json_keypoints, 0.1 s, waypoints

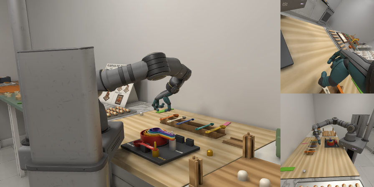R 404 -238 91, -2 1 -100, 38 93 0, 18, tips 14 18 90, 14 60 92, 5 36 62. Base. Camera -929 -365 444, 97 17 -19, 16 -99 -6
{"arm": {"points": [406.6, -238.7, 211.2, 397.1, -255.0, 91.2, 411.3, -220.3, 91.2], "thumb": [13.5, 18.3, 90.4], "index": [13.7, 60.4, 92.0], "middle": [5.2, 36.5, 61.9]}, "base": [0.0, 0.0, 0.000]}

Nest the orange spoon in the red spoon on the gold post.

{"arm": {"points": [486.7, -244.8, 191.2, 474.5, -259.5, 71.3, 498.2, -230.3, 71.2], "thumb": [13.4, 18.3, 90.4], "index": [13.4, 60.4, 91.9], "middle": [5.2, 36.7, 61.1]}, "base": [0.4, -0.4, 0.001]}
